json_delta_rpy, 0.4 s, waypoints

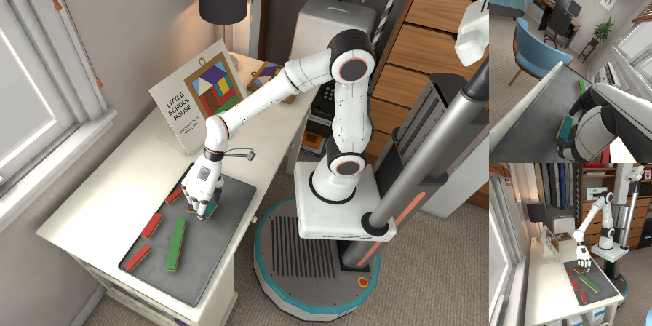R 499 112 812, 0 1 -100, 45 89 0, 42, tips 22 22 177, 21 111 178, 9 61 105, -14 57 94, -30 56 84. Base. Camera 388 651 1760, 0 -61 -79, -100 -3 3

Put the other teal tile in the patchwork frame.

{"arm": {"position": {"x": -0.3, "y": -0.7, "z": -8.7}, "rotation": {"roll": 0.0, "pitch": -0.2, "yaw": 0.0}, "thumb": {"thumb_x": -0.1, "thumb_y": -0.5, "thumb_z": 0.0}, "index": {"index_x": 0.0, "index_y": 0.7, "index_z": 0.0}, "middle": {"middle_x": 0.7, "middle_y": 0.0, "middle_z": -0.3}, "ring": {"ring_x": 0.0, "ring_y": 0.1, "ring_z": 0.2}, "little": {"little_x": 0.9, "little_y": 0.0, "little_z": -0.6}}}
